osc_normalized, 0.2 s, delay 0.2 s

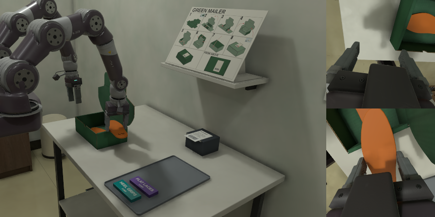R 467 -73 115, 3 16 -99, 98 -21 0, 72. L 418 285 145, 1 -17 -99, 0 -99 17, 94. Base. Camera -112 -1125 632, 59 74 -33, 79 -61 5

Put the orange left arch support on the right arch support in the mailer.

[0.018, 0.291, -0.003, -0.005, -0.003, 0.100, -0.46, 0.000, 0.000, 0.000, 0.000, 0.000, 0.000, -1.00, 0.000, 0.000, 0.000]
